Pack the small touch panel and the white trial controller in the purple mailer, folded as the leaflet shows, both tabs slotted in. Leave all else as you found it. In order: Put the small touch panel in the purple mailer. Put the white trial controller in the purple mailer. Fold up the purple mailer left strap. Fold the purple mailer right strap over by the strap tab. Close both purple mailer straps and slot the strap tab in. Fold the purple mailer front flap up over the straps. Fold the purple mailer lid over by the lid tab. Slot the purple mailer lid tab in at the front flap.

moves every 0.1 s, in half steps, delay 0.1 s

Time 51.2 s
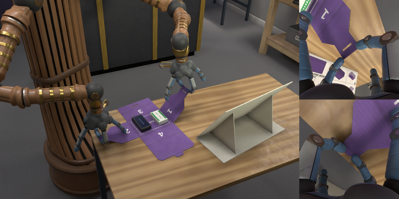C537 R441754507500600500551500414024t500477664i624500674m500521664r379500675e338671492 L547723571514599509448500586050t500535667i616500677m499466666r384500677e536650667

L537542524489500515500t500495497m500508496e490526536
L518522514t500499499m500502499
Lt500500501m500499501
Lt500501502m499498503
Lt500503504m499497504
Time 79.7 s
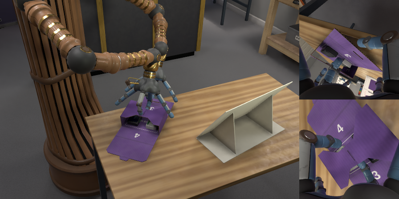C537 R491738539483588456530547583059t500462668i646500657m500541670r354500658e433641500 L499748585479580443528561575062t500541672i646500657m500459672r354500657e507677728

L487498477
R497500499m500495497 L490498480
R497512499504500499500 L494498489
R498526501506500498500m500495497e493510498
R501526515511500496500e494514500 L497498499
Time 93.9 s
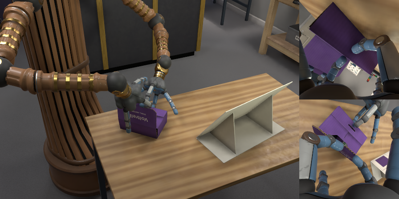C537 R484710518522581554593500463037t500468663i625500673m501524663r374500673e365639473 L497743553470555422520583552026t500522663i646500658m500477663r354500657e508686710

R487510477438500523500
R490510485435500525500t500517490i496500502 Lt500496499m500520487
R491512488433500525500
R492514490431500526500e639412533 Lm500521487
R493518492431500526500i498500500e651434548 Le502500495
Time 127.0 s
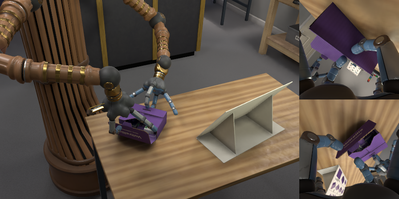C537 R471712487512594532535465587046t500467663i646500658m500533663r354500658e362625470 L497743552470556423521583552023t500522662i646500658m500479662r354500657e509683708

R501584504548502480500e493618533 Lt500498500
R507598523541500484500e513618540
R508598527537500486500e525608544
R510586526531502486500e528588541 Lm502518489
R506570521524502489500e530566534
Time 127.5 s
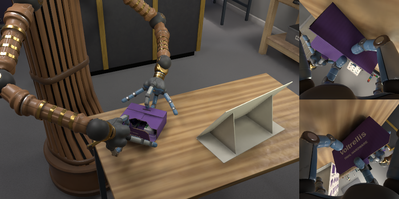C537 R472734491526569567526428564046t500467663i646500658m500533663r354500657e359656480 L497743552470556423521583552023t500522662i646500658m500479662r354500657e510684708

R503542514513500495500 L496516500
R500514506504500499500 Lm502518490
hold
Rm500501500
hold
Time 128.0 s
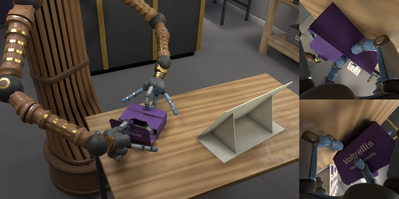C537 R473741493529562573523421557046t500467663i646500658m500533663r354500657e363665485 L497743552470556423521583552023t500522663i646500658m500479662r354500657e510684708

Lm501517490
R501500504
R504502509
R506506515502500499500
R507508519
R507508523m501500500 Lm501517491
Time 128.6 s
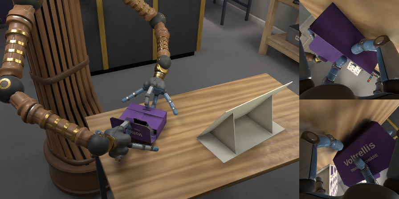C537 R474743495529561574523421557047t500467663i646500658m500533663r354500657e363666485 L497743552470556423521583552023t500521663i646500658m500479662r354500657e510684708

R507506525
R510506526502500499500 Lm501516491
R511506528
R511504530e506506504
R512502532502500499500e505504502
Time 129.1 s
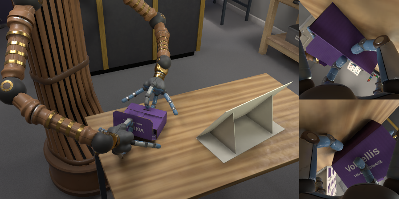C537 R476744502529560574523420556047t500467663i646500658m501533663r354500657e364669487 L497743552469555423521583551023t500521663i646500658m500479662r354500657e510684708

R513502534e507508506 Lt500499500
R513502536504500499500m499500500e505510509
R514498537
R514494537502500499500
R513488536 Lm501515492
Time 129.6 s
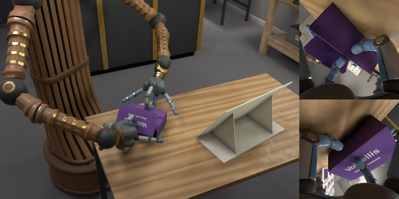C537 R480744511530558576522418554045t500467663i646500658m500532661r354500657e365671488 L497743552470556423521583551023t500521663i646500658m500479662r354500657e510684708

R513478534m499502503
R511470528
R506474521m499503503e497490493
R503484514498500501500e501488491
R503494507493500503500m500503502
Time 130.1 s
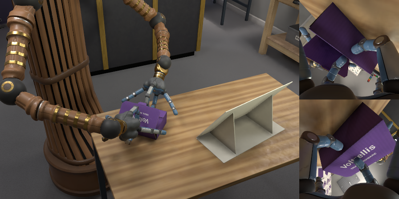C537 R483738518530558576522419554046t500467663i646500658m499533663r354500657e364670488 L497743552469555423521583551023t500521663i646500658m500478662r354500657e510684708

R503502507485500506500
R502506510481500507500 Lm501514492
R503508507481500507500m501502501
R503508507481500507500
R502508506483500506500m501501501
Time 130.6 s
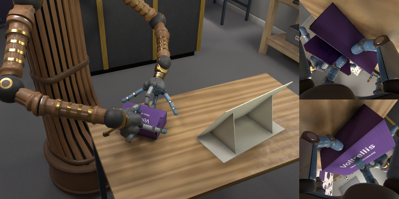C537 R484739519527570567526428564048t500467663i646500658m500535663r354500657e364665485 L497743552470555423521583551024t500521662i646500658m500478662r354500657e510684708

R500508506487500505500m501500501 Lm500514493
R502510510491500504500e512484493 Lt500500501
R502512512493500503500
R502512512m501499501
R502506510496500501500
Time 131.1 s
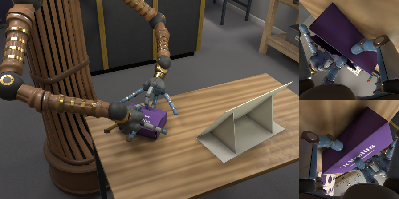C537 R484742521524577560529436571048t500467663i646500658m500535663r354500657e367660482 L497743552469555423521583551024t500521662i646500658m500478662r354500657e510684708

R500502506496500501500
R500500504494500502500
R500500506493500503500m501500501 Lt500501500
R501500508493500503500 Lm500514494
R501500508493498503500
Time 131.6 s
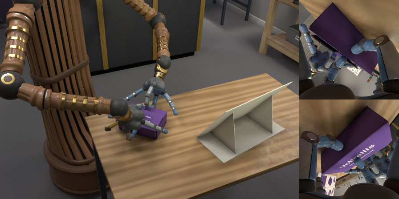C537 R485742522523580556530439574046t500467663i646500658m500533663r354500657e368659481 L497743551469555423521583551024t500521662i646500658m500478662r354500657e510684708

R503500507493498503500
R503498507493500503500 Lt500500501m500513494
R501498508491500504500
R501498508491500504500m501502501
R500498506491500504500
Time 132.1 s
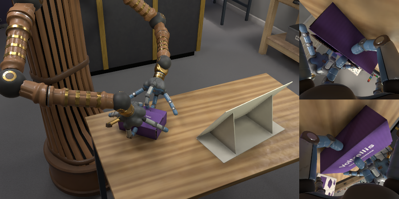C537 R485741523520584550531446578046t500467663i646500658m500532662r354500657e370655480 L497743551469555422521583551024t500522662i646500658m500478662r354500657e510684708

R501498508491500504500 Lm500513495
R504498509491500504500m500502502
R504500509493500503500m500502502e521482494
R504502511493500503500 Lm500512495
R504504511493500503500m499503503
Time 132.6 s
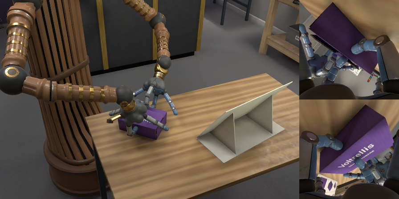C537 R486741524518588544533453582047t500465664i646500658m501532661r354500657e374651478 L497743552469555422521583551024t500522662i646500658m500479662r354500657e510684708

R502506512493498503500m499504504 Lt500501501
R502508512493498503500t500504498m499505505
R502510512493500505500
R502510510493500505500t500505497m499507506
R502512510494500502500t500506496m499507507
